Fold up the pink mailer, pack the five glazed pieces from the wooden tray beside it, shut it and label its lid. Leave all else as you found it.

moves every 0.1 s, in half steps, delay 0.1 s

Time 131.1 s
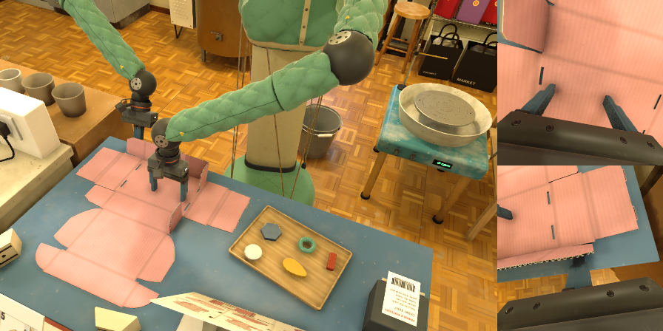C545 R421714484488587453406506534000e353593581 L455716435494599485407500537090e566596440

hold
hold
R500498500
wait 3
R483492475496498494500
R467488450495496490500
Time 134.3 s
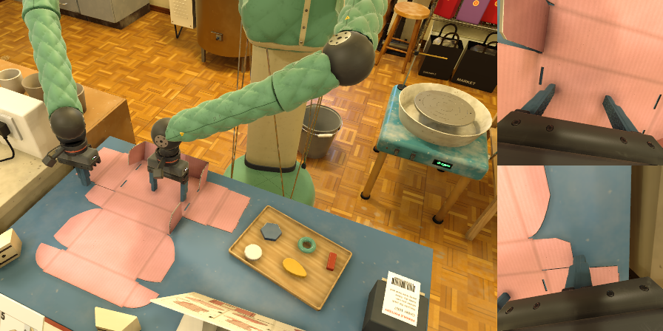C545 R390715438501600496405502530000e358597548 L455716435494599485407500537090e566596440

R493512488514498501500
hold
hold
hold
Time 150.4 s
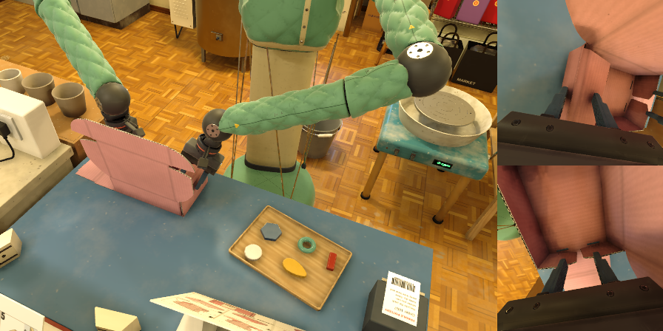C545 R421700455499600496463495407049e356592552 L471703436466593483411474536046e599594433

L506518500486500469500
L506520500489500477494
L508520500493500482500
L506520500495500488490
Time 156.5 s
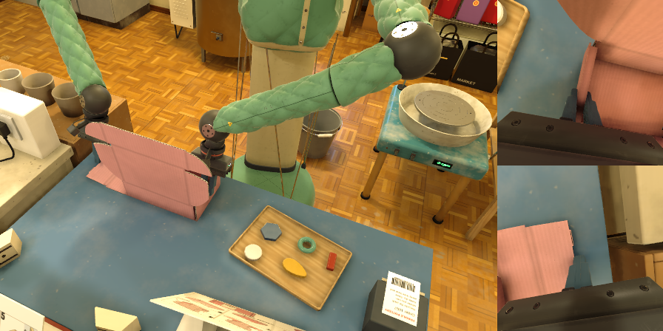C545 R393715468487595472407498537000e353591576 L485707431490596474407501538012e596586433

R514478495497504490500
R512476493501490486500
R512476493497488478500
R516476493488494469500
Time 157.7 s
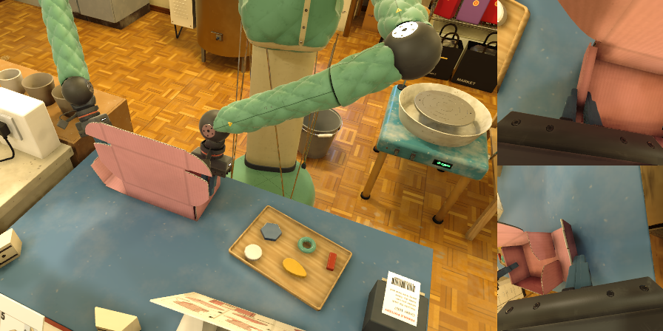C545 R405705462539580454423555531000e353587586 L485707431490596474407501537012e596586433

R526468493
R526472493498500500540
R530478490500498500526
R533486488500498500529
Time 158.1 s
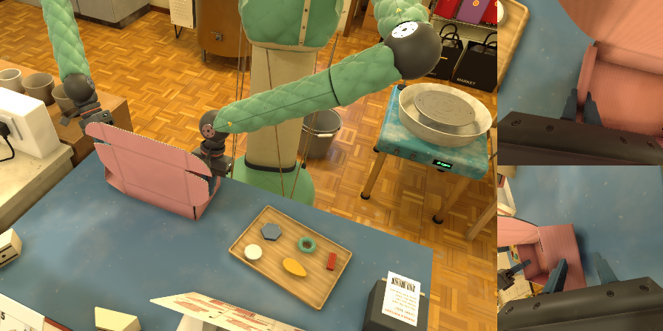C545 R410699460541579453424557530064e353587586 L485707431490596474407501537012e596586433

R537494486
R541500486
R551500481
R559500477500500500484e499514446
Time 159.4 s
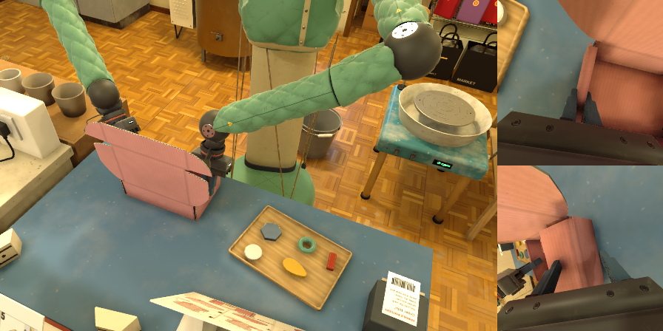C545 R429699452541578453424558530072e353591572 L485707431490596474407501537012e596586433

hold
R518502495505498510488
R533504488507498518482
R531508488511498525500 L500520504
R514510497514500531492
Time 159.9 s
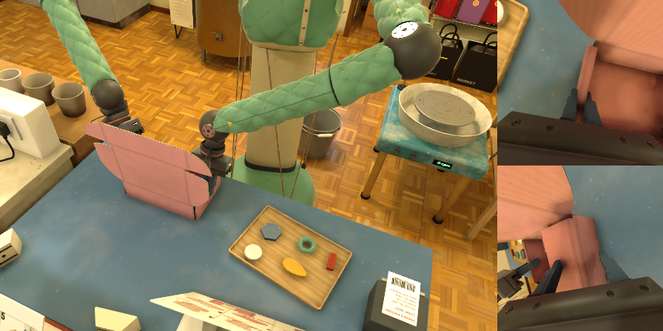C545 R434700451535583456420551531054e354593565 L485707431490596474407501537012e596586433

R506510500514500535500
R502512502516500537496
R500516502516500535500
R498518502514500535493e516512427
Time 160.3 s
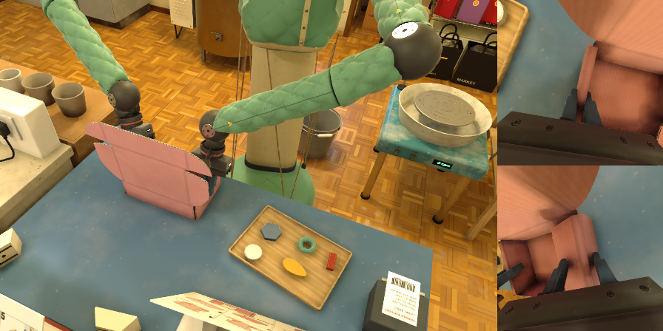C545 R435703450513593465410526535046e356595555 L485707431490596474407501538012e596586433

R496520502512500531494
R498522502511500525494
R496522504509500518495
R496516504505500512490
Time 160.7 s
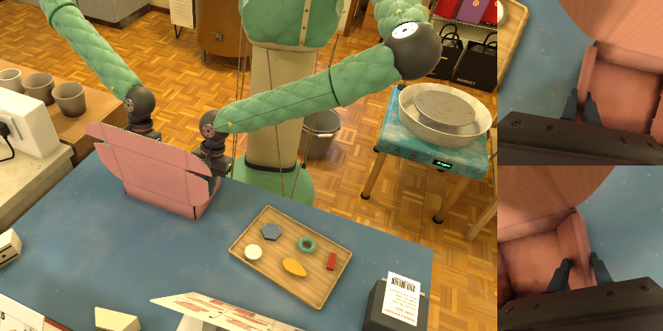C545 R433707451493596473407504536034e358597545 L485707431490596474407501537012e596586433

R496512504
R492502504502500502482
R490492507
R492490504500500500490
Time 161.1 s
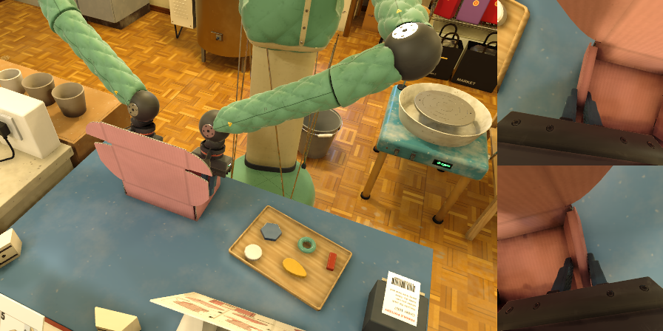C545 R432708451490596474407501537025e358597545 L485707431490596474407501537012e596586433

R492488504500498504490
R494488502500498504490
R496490502500498504490
R498492502500498504491
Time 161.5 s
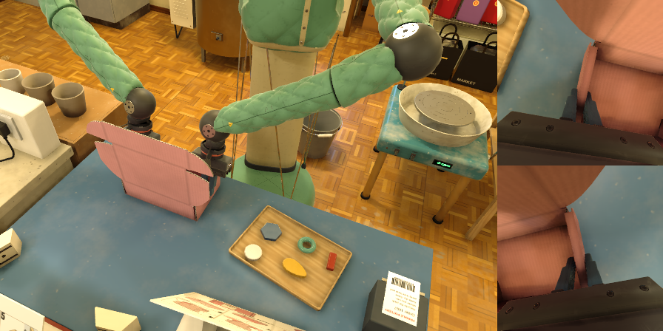C545 R431707452491596474407502537016e358596547 L485707431489596474407500537012e596586433

R498492502500498504492
R500494500500498502494
R500502502498500500494
R500510502498500500494
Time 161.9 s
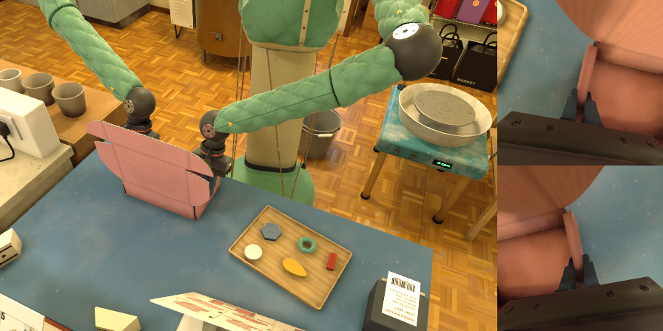C545 R430707452490596475407500537012e358597547 L485707431489596474407500537012e596586433

R498516502
R498518502
R498526502
R498534504
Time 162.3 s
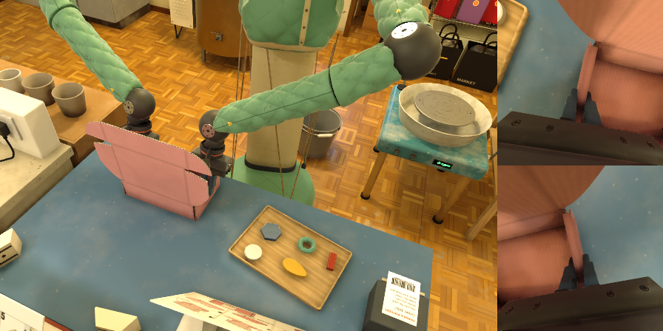C545 R430708452490596474407500537012e358597547 L485707431490596474407500537012e596587433

hold
R500532502
hold
hold
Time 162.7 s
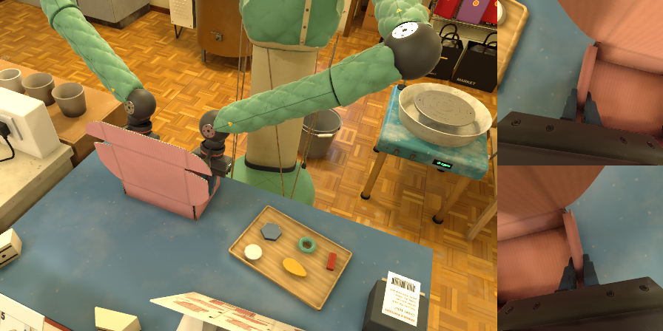C545 R430708452489596474407500537012e358598546 L485707431490596474407500537012e596587433

hold
hold
R500520502502498498510 L502516502502500502510
R502510502502498498514 L502512500502498500514
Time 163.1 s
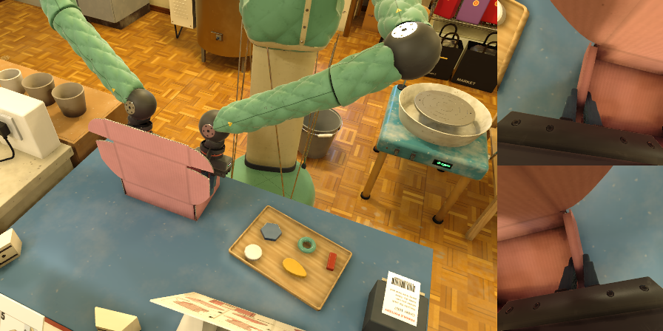C545 R430708452489596474407500537012e358598546 L485707431490596474407500537012e596587433

R504492500 L502500500
R504464504498500500500e498486504 L502480500
R504438508e496476508 L504440506
R507420510e495472512 L508418504
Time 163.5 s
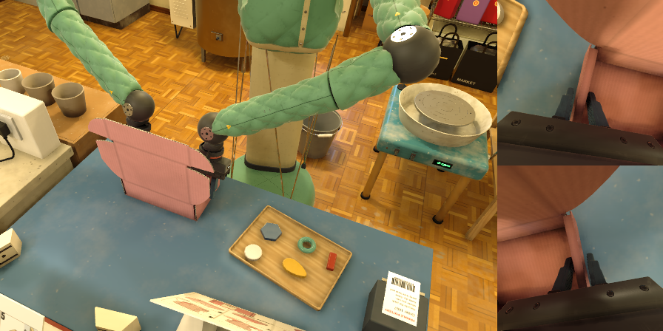C545 R430706451490596474407500537026e357595549 L484706429490596474407500537026e597583432

R507422518 L519410485
R503434524500498500500 L534414456502502500500
R489450521494490500500 L552450429504504498503e552472499
R475458513486480501495e489484561 L566486413504504498515e556492497
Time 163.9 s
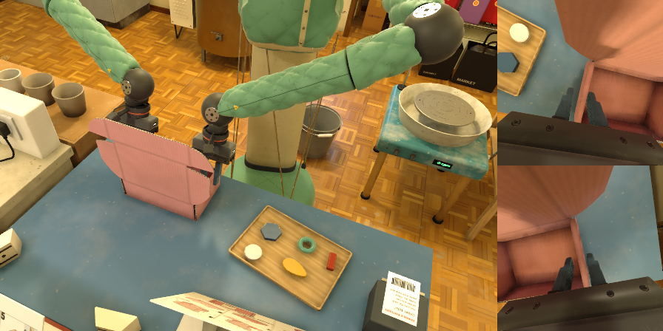C545 R430690455490596473406500535026e355591558 L490688424490596475407500538026e608573432

R456468504480474501500 L573504404504506498500e558510499
R446480495478472501487 L575506402504506498513e558514501
R444496495478470501500e495494564 L573516408504504498500e546526500
R441494491476470501494 L571514408504504498510e542524502
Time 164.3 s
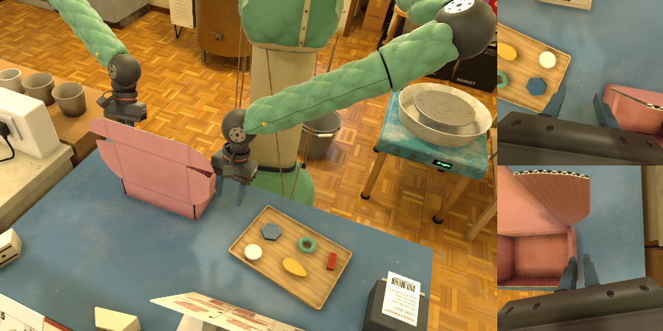C545 R420686455496591458401504516013e353588575 L505689404491597479409500541054e622574433

R441492489476470501500 L566524417504506498500e526532501
R443498485476470501495 L557540431504506498500e512548499
R447496475476470501500 L536544456504504498500e498546498
R454494464476470501500 L519538481504504498500e488538499
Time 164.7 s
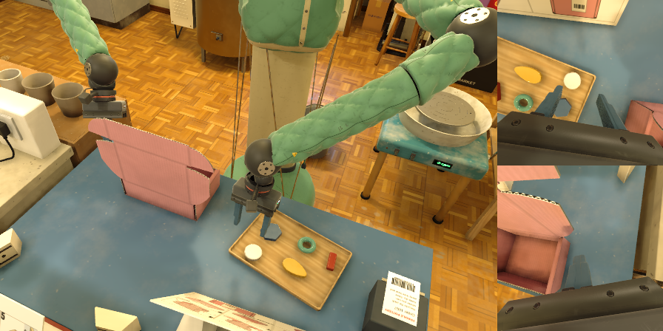C545 R408685451507582443400504493000e353586586 L518696387491598483411500545064e627579433

R468494458476468501500 L508526496
R484492457478472501500
R492494462484480501500
R497494474490490501500
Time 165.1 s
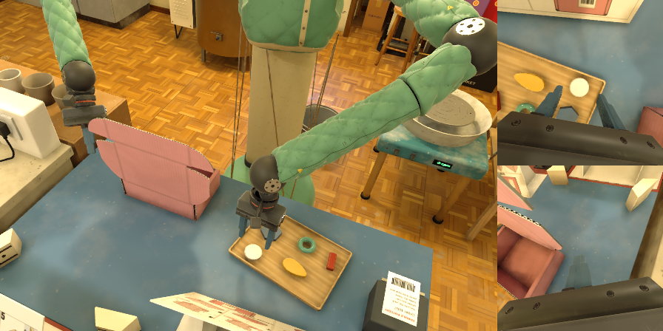C545 R401684442520572434404501471000e353586585 L519701386492598484411500546064e627582433

R499496488
hold
R504498502
hold
hold
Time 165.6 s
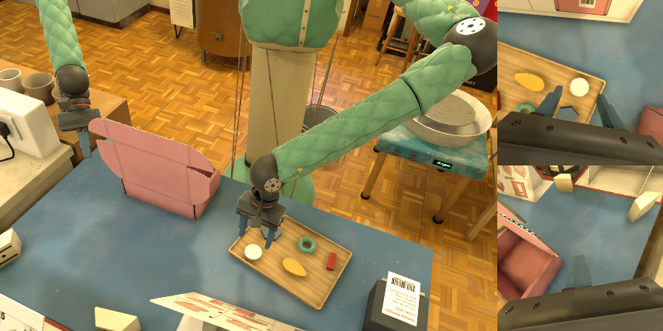C545 R401684439522570432405500469000e353586584 L519700386492598484411500546064e627582433

hold
R506498504
hold
hold
R504498502
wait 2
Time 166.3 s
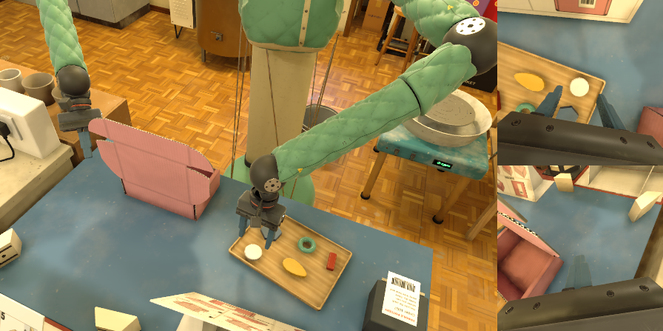C545 R401684439522570432405500469000e353586583 L519700386492598484411500546064e627582433

L500528498500492500500
L498558496500486500500
L498566498500490500500e466556500
L500550500e468540500
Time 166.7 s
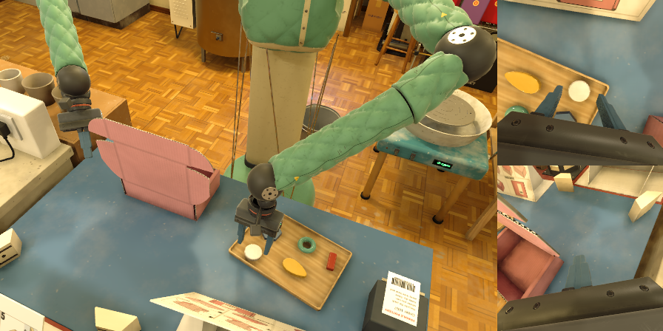C545 R401684439522570432405500469000e353586583 L519710385493598484408500540064e624589433

L502530502
L504516502500500500472
L502506504
hold
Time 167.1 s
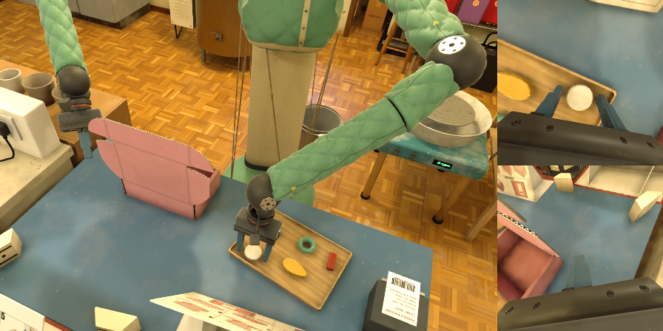C545 R401684439522570432405500469000e353586584 L519715385493599484408500540047e622592433

L502498502
hold
hold
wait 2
L497446512
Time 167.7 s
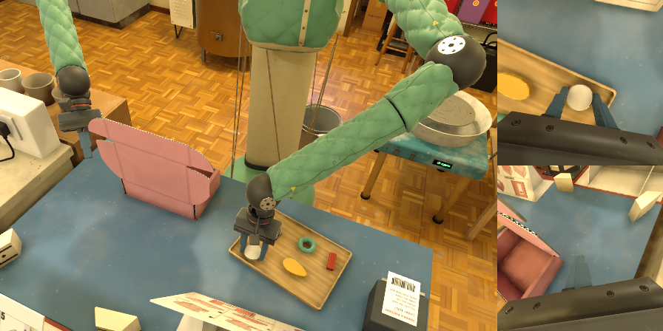C545 R401684439522570432405500469000e353586583 L519715385493599484408500540045e622592433

L488400531e506448498
L473396561500498500500e492436496
L457424592500498500500e474454497
L447448605500498500500e464472498
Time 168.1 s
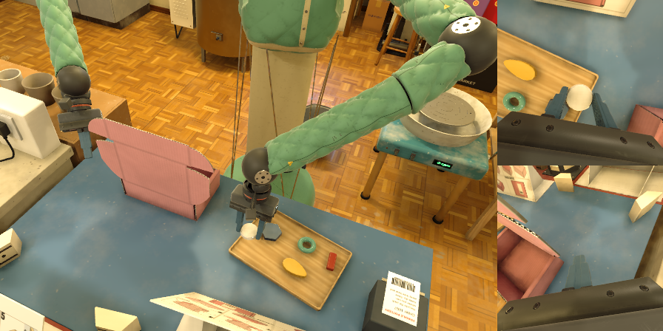C545 R401684439522570432405500469000e353586584 L513697397493598484408500539045e623579433

L439460607e448484497
L427472598502498500500e432494498
L408476587e410500499
L395486569500498500500e392518502
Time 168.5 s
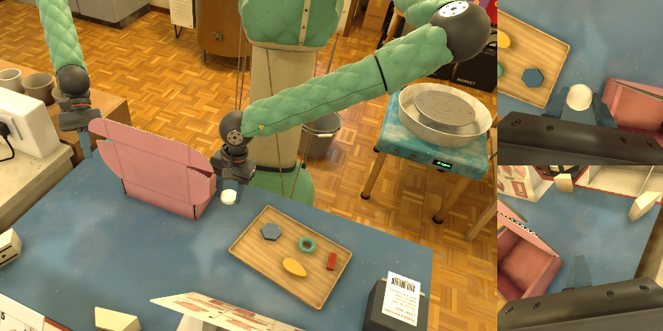C545 R401684439522570432405500469000e353587583 L496691417493598484408500538045e611575432

L383484556e382516506
L384492548500498500500e378522512
Re499504484 L380492548e381530516
L380490548e379532522
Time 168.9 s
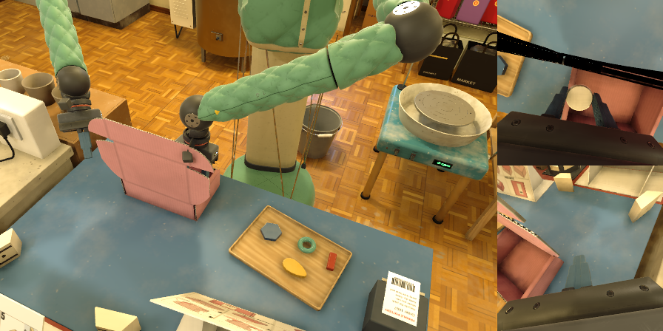C545 R401684439522570432405500469000e353587584 L470690427494599484407500537045e587577434

L386492544e381530526
L386512546e382546534
L398528539e390554538
L429570530e410574537
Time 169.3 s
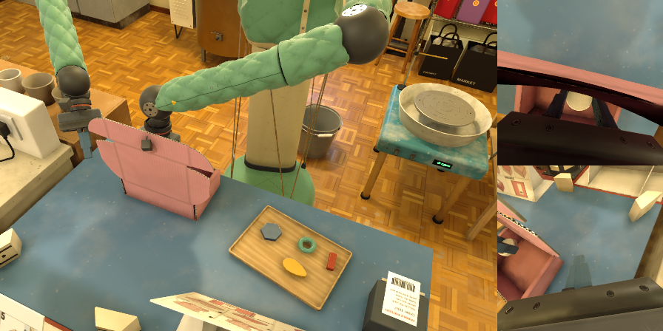C545 R401684439522570432405500469000e353586583 L445692436494599484407500537045e564583440

Re499504484 L467600516e439588529
L492596504e469590522
L502576502e493600516
L506548500e497578514
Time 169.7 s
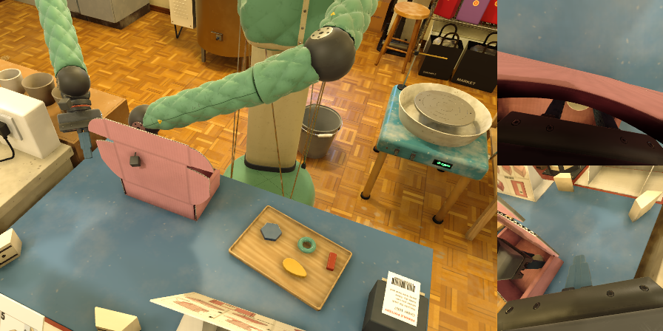C545 R401684439522570432405500469000e353586583 L440712438494599484407500537045e558600443

L506532502498500500510e493550512
L502510502498500500509e487526511
Le488516509
L502500502
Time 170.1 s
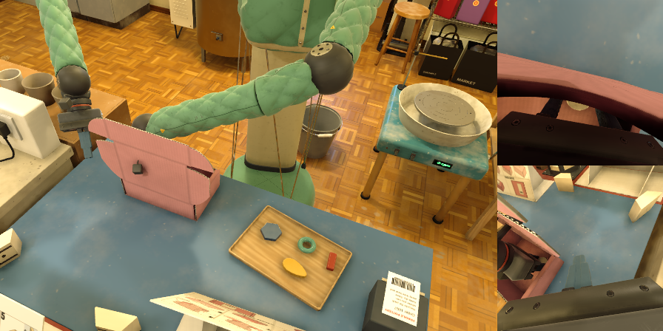C545 R401684439522570432405500469000e353586583 L440716438494598483407500537054e558605444

hold
hold
hold
hold
hold
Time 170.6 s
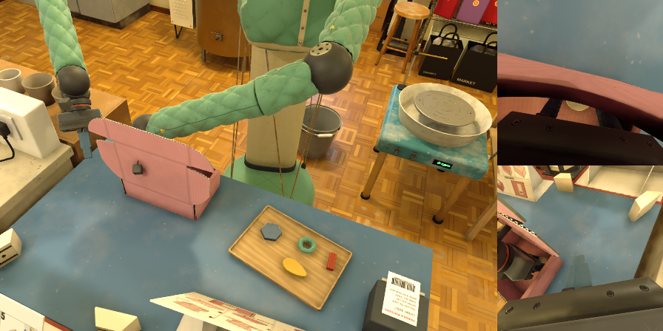C545 R401684439522570432405500469000e353586583 L441716438494598484407500537054e558605444

L504496500
hold
hold
hold
L502464504
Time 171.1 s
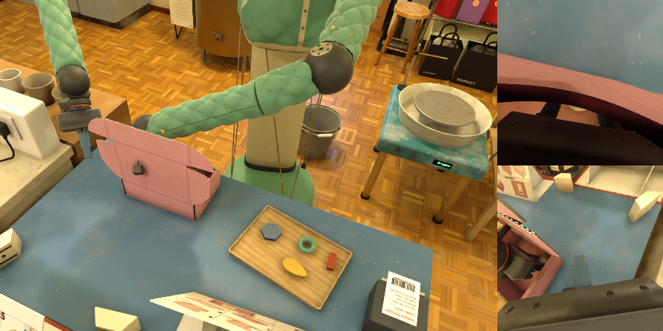C545 R401684439522570432405500469000e353586583 L441716437494598483407500537054e558605444

L502428502e504468494
L508394498e511444487
L520384495e521438485
L553404481e551448477
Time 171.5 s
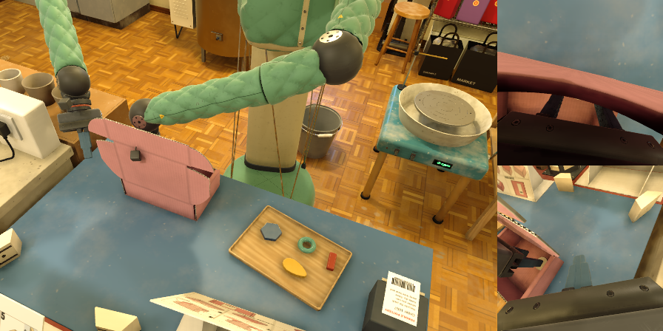C545 R401684439522570432405500469000e353586583 L442697437494598483407500537054e563592440

L590436465e575458472
L614470454e595476471
L622490452502502500504e601490475
L624504452502508500500e603500479
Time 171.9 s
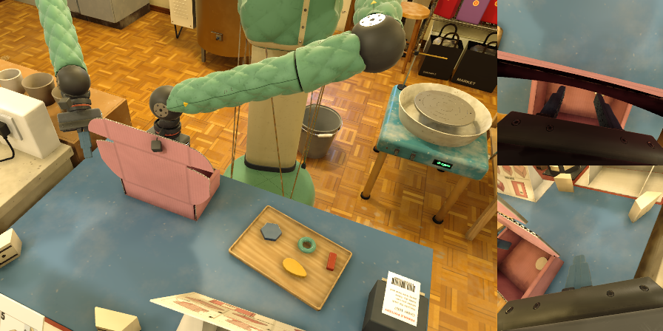C545 R401684439522570432405500469000e353586583 L464689429493598484407500537054e584584434

Re499504486 L626502451500510500509e605496487
L622504454500512500500e602496489
L620500454500512500505e600496497
L624508456500512498500e602506499
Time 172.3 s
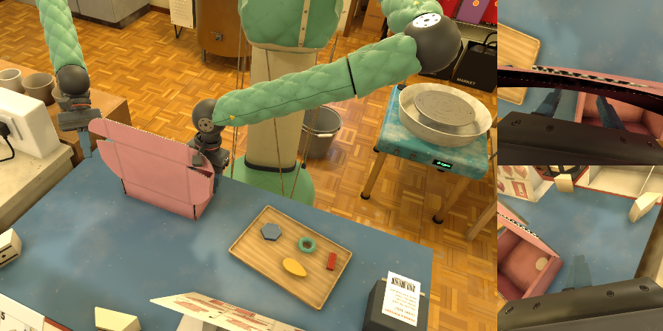C545 R401684439522570432405500469000e353586584 L490690419491598484411499545068e609581432

L626506451500510498505e600500503
L620514456500510500500e592506507
L620512454500512500500e595504511
L614520458500512500500e583510512
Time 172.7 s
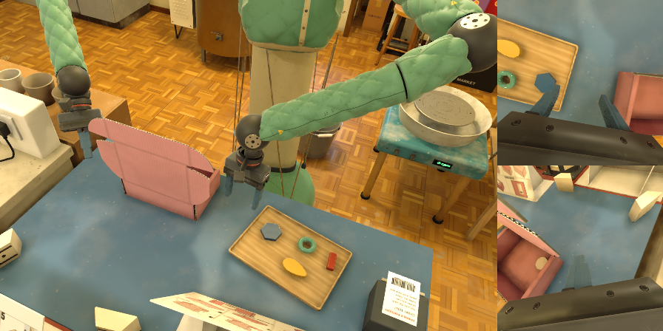C545 R401684439522570432405500469000e353586583 L516693409490598485415500553073e633580434

L598522465500512500500e567514513
L567528477500512500500e536518508
L537532488500510500500e512526503
L516522495500506500500
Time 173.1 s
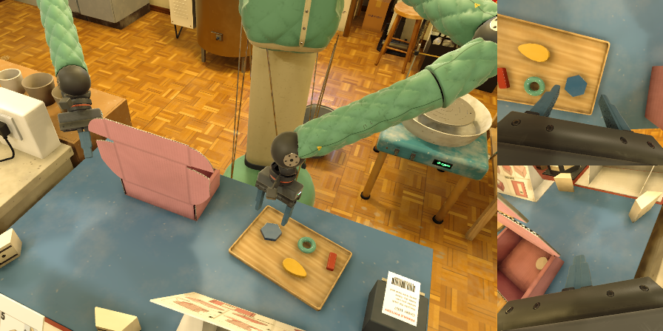C545 R401684439522570432405500469000e353586583 L532700403489598486420499560073e645582437

L506506500
hold
hold
hold
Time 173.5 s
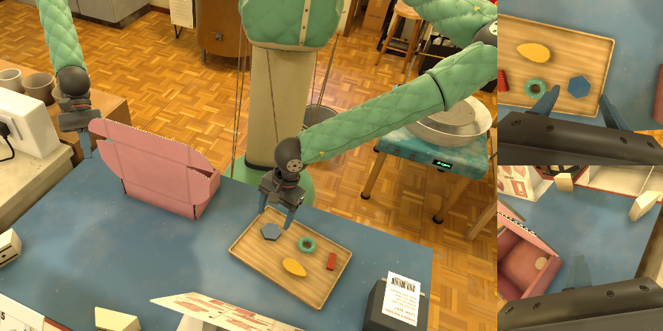C545 R401684439522570432405500469000e353586583 L532700403489598486420499560073e645583437

hold
hold
L500496502
hold
hold
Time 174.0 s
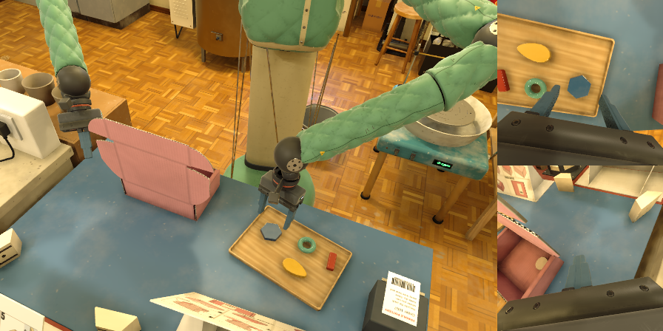C545 R401684439522570432405500469000e353586583 L532700403489598486420499560073e645583437

hold
L498528500500500500497
L496558496
L498566500e466546494
L502548498e472536495
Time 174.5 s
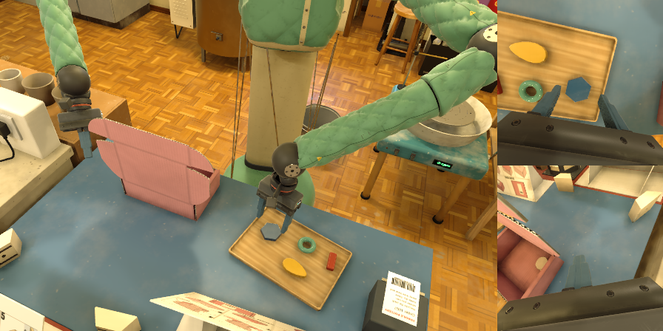C545 R401684439522570432405500469000e353586583 L531710402489598487420499560070e642589436

L502532502
L502516502498500500473
L502506504
hold
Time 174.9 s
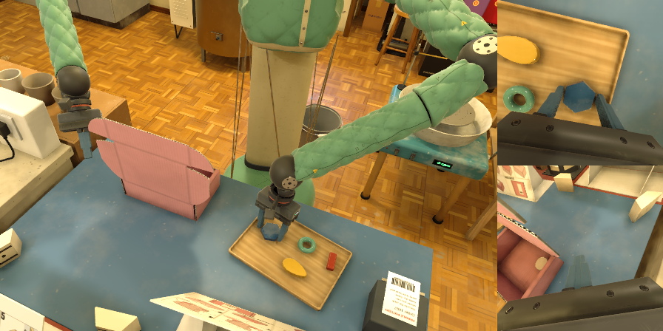C545 R401684439522570432405500469000e353586583 L531715402489598486420500560053e641592436

hold
hold
hold
hold
L493448514500498502500
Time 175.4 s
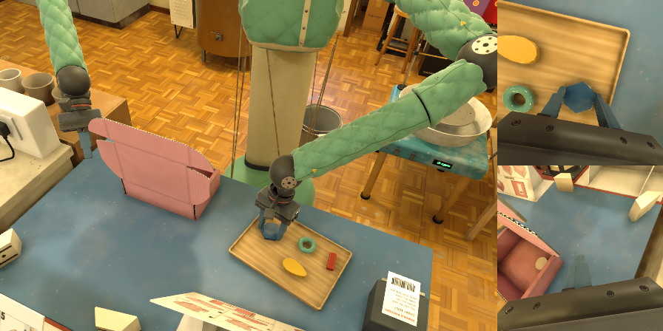C545 R401684439522570432405500469000e353586583 L531715402490598486420500560053e641592436

L482402531500494502500e496450496
L463398558500490500500e480446493
Re499504482 L444428587502488498500e455468490
L433452602500488500500e439486487
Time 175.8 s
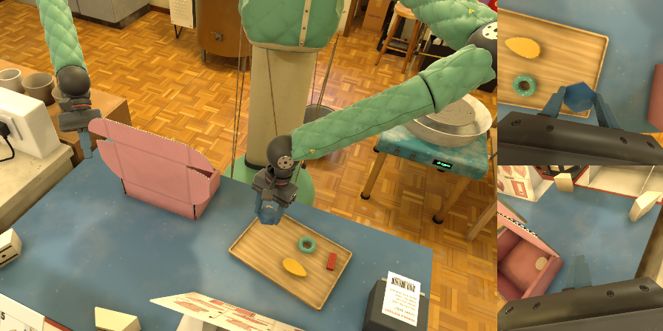C545 R401684440522570432405500469000e353586584 L523698414490598485417500555053e639582435

L423458604500488500500e427494488
L415470597500488500500e411504487
L406476583502488500500e397510489
L393482568502488500500e383514492
